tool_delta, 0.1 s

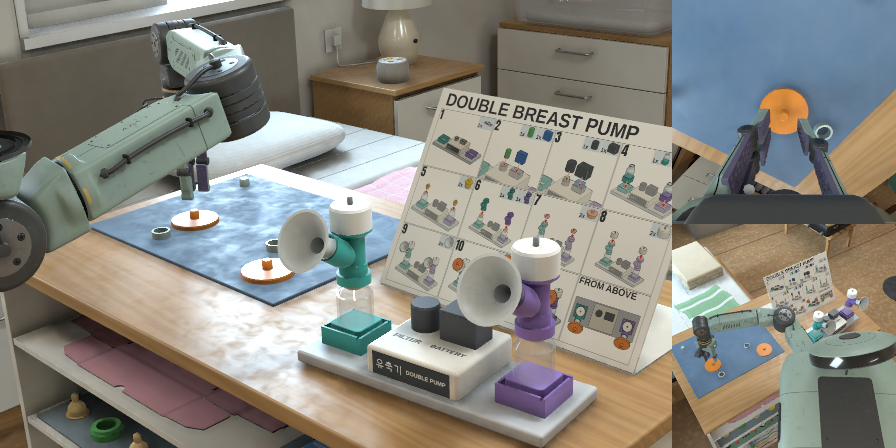R -276 559 1695, 0 100 0, -21 0 -98, 35. Base. Camera 634, -2 35 93, 100 5 0

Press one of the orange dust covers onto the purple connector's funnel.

R500500500500500500500 B500500500
